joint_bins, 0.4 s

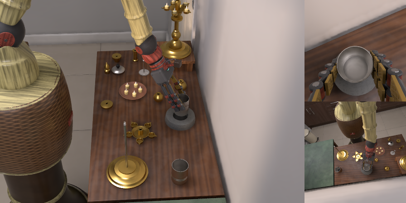R joints -23 27 43 95 -118 23 -26, 614 142 884, 51 -16 -84, -28 -96 1, 56. Torso joints 341. Camera 570 -1107 1980, -4 75 -66, 100 6 1

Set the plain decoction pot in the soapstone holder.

128 131 133 123 123 129 133 86 128
